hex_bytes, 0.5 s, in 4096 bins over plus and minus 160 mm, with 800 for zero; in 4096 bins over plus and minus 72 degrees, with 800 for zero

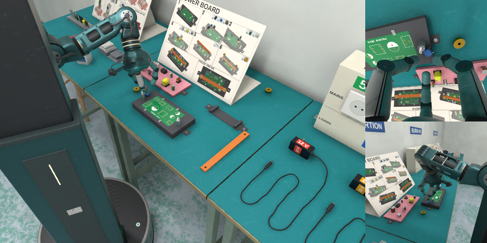R -144 679 870, 20 98 8, -3 -7 100, 29, tips 0 -23 153, 20 11 153, -20 12 152. Base. Camera 754, -1 71 71, 100 2 0

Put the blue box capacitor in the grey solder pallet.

8197F886E8478FA795CDA80080080080080080080D7FF7FA800800800
